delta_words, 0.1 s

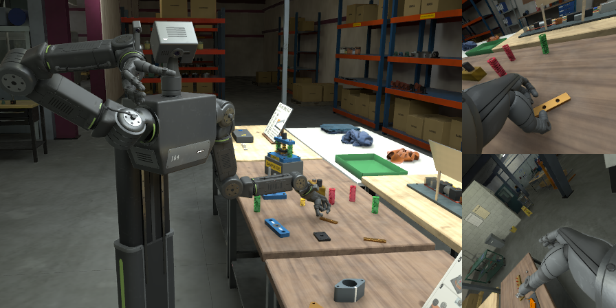R -158 72 974, 84 23 -49, -54 30 -79, 81, tips 13 -10 103, 18 89 104, 3 90 105, -11 90 102, -24 88 86. L 397 693 1804, 28 92 -27, -70 0 -71, 18, tips 14 -18 91, 14 -61 91, 5 -37 63, -9 -33 55, -18 -33 50. Base. Camera 714, 0 23 97, 100 0 0

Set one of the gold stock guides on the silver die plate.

R right 0 L right 2 down 20 near 3 open 1t500501500i500500500m500500500r500500500l500500500 B500500500
